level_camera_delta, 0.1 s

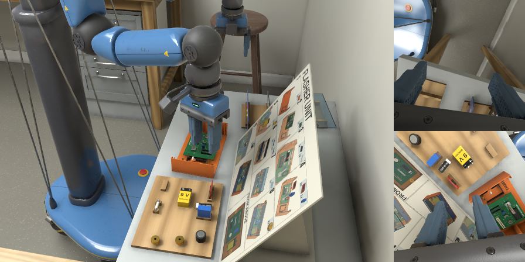R 19 539 644, 4 100 -5, -74 6 67, 40. L 108 578 1158, -1 100 0, 100 1 -5, 94. Base. Camera 695, 0 62 79, 100 0 0

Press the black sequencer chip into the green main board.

R498501496501500500500 L498498496501500500500 B500500501
